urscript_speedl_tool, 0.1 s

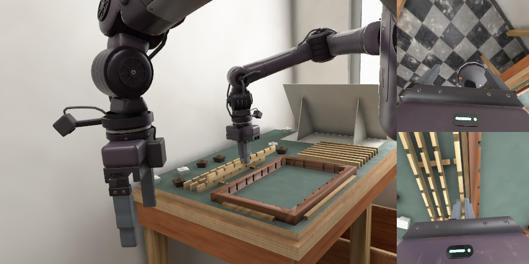R 133 370 1158, 2 100 -3, 74 -4 -67, 7. L -102 225 471, 0 100 0, 8 0 100, 110. Base. Camera 462, -2 22 98, 100 8 0

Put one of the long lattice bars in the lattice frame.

speedl(in_tool([-0.003, 0.188, 0.001, -0.33, -0.04, 0.01]), a=5) # right
rq_move(255) # right
speedl(in_tool([0.000, 0.000, 0.000, 0.00, 0.00, 0.00]), a=5) # left
rq_move(0) # left
set_base([0.000, 0.000, 0.00])
